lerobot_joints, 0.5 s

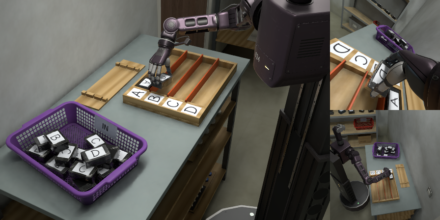R joints -29 54 25 93 101 -67 -64, 316 -394 111, -1 18 -98, 73 67 12, 78, tips 14 -12 103, 18 79 106, 3 78 106, -11 78 102, -23 74 92. Torso joints 812. Base. Camera 607 836 924, -19 -77 -61, -97 23 1
{"j1.pos": -28.9, "j2.pos": 53.9, "j3.pos": 24.9, "j4.pos": 92.6, "j5.pos": 101.1, "j6.pos": -67.0, "j7.pos": -64.1, "grip.pos": 96, "thumb_x.pos": 13.6, "thumb_y.pos": -11.9, "thumb_z.pos": 102.7, "index_x.pos": 17.8, "index_y.pos": 78.7, "index_z.pos": 106.4, "middle_x.pos": 3.4, "middle_y.pos": 77.9, "middle_z.pos": 105.5, "ring_x.pos": -10.9, "ring_y.pos": 78.4, "ring_z.pos": 102.3, "little_x.pos": -23.3, "little_y.pos": 74.2, "little_z.pos": 92.0, "t1.pos": 812.5, "forward.pos": 0.0, "left.pos": 0.0, "turn_left.pos": 0.0}

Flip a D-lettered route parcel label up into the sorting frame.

{"j1.pos": -52.8, "j2.pos": 39.2, "j3.pos": 38.2, "j4.pos": 110.0, "j5.pos": 104.1, "j6.pos": -68.2, "j7.pos": -75.8, "grip.pos": 78, "thumb_x.pos": 11.6, "thumb_y.pos": 3.1, "thumb_z.pos": 105.7, "index_x.pos": 17.6, "index_y.pos": 75.7, "index_z.pos": 106.4, "middle_x.pos": 3.2, "middle_y.pos": 67.4, "middle_z.pos": 104.3, "ring_x.pos": -10.6, "ring_y.pos": 76.0, "ring_z.pos": 102.0, "little_x.pos": -23.3, "little_y.pos": 74.2, "little_z.pos": 92.2, "t1.pos": 811.7, "forward.pos": 0.1, "left.pos": -0.1, "turn_left.pos": 0.0}
